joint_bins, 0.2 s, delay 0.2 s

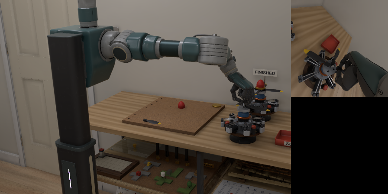R joints 23 91 -38 107 55 -90 109, 381 -530 171, -8 6 -99, 1 -100 -6, 2, tips 17 34 106, 19 57 108, 7 45 63, -10 42 56, -22 42 51. Torso joints 777. Base. Camera -1105 -952 695, 82 49 -30, 50 -86 -5

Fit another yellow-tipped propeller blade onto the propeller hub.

128 128 128 128 128 129 128 0 128 128 128 128 128 128 128 128 128 128 128 128 128 128 128 128 128 128 128
